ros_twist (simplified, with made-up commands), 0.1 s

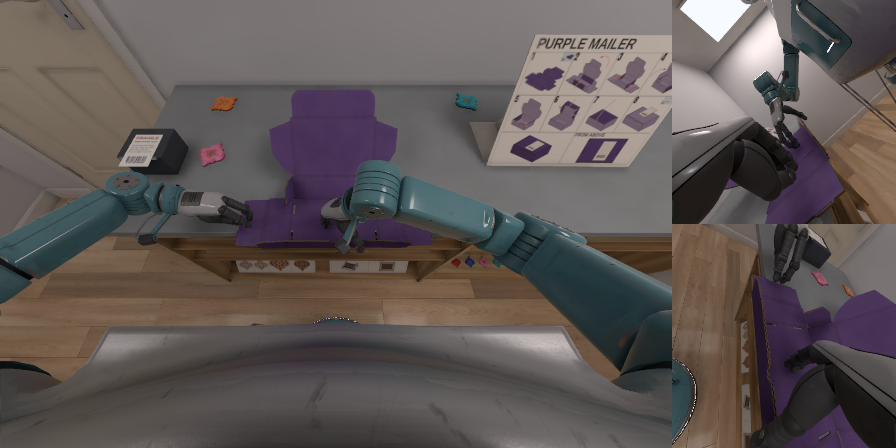R 371 -18 793, -19 -21 -96, 68 67 -28, 96, tips 16 -8 123, 21 106 124, 4 106 125. L 401 213 806, 1 -58 -81, 1 81 -58, 0, tips 14 -39 121, 22 -47 124, 4 -47 124. Base. Head 0 63. Camera 154 -1 1281, 45 0 -89, 0 -100 0

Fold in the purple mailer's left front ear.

right_twist: {linear: {x: 0.000, y: 0.000, z: 0.000}, angular: {x: 0.00, y: 0.00, z: 0.00}}
right_gripper: {position: 0.096}
right_thumb: {thumb_x: 0.000, thumb_y: 0.000, thumb_z: 0.000}
right_index: {index_x: 0.000, index_y: 0.000, index_z: 0.000}
right_middle: {middle_x: 0.000, middle_y: 0.000, middle_z: 0.000}
left_twist: {linear: {x: -0.199, y: 0.001, z: -0.043}, angular: {x: 0.00, y: 0.00, z: 0.00}}
left_gripper: {position: 0.003}
left_thumb: {thumb_x: 0.000, thumb_y: -0.009, thumb_z: -0.001}
left_index: {index_x: 0.001, index_y: 0.011, index_z: 0.001}
left_middle: {middle_x: 0.000, middle_y: 0.000, middle_z: 0.000}
cmd_vel: {linear: {x: 0.000, y: 0.000}, angular: {z: 0.00}}
head: {pan: 0.00, tilt: 0.00}
